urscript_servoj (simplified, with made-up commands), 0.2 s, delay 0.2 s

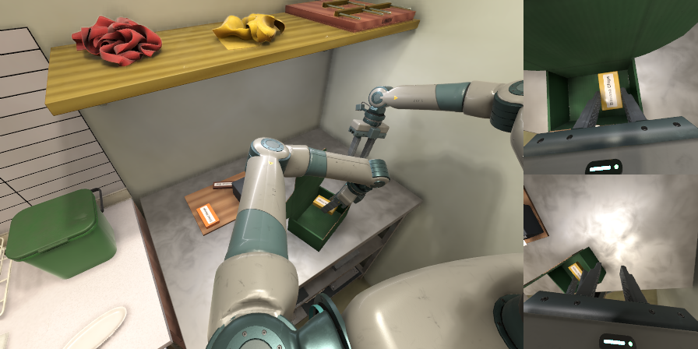R joints 101 31 -120 71 -57 73 -151, 694 -236 180, -17 20 -97, -2 -98 -20, 44. L joints 83 -7 -106 87 67 -92 138, 572 -101 82, 31 26 -91, 65 -76 0, 46. Torso joints 842. Base. Camera 50 233 809, 71 -10 -70, -15 -99 -1
right: servoj([1.7631, 0.5495, -2.0931, 1.2376, -0.9943, 1.2715, -2.6326])
right: rq_move(167)
left: servoj([1.4467, -0.1195, -1.8564, 1.5189, 1.1709, -1.6049, 2.4127])
left: rq_move(163)
set_torso([0.842])
set_base([0.000, 0.000, 0.0000])

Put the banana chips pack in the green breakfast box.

right: servoj([1.7644, 0.5498, -2.0930, 1.2388, -0.9941, 1.2721, -2.6318])
left: servoj([1.3732, -0.1342, -1.9280, 1.4543, 1.1021, -1.5334, 2.4099])
left: rq_move(168)
set_base([0.000, 0.000, -0.0001])
